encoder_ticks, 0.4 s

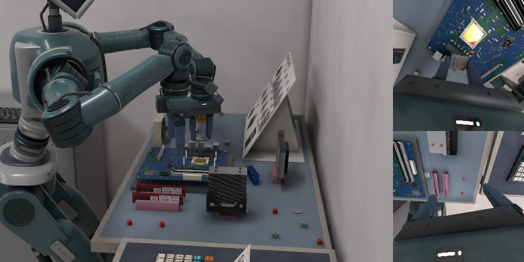R joints 133 92 -111 124 -78 109 -145, 305 -395 212, 0 0 -100, 0 -100 0, 110. L joints 96 7 -100 86 97 -81 -2, 437 -40 93, 0 1 -100, -99 -17 0, 39. Torso joints 344. Base. Camera 101 -1721 708, 18 93 -33, 98 -19 0
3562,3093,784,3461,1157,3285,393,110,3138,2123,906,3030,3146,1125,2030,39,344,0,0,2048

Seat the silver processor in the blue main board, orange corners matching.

3562,3092,784,3461,1157,3285,394,110,3095,2004,893,2929,3123,1148,1766,1,344,0,0,2048
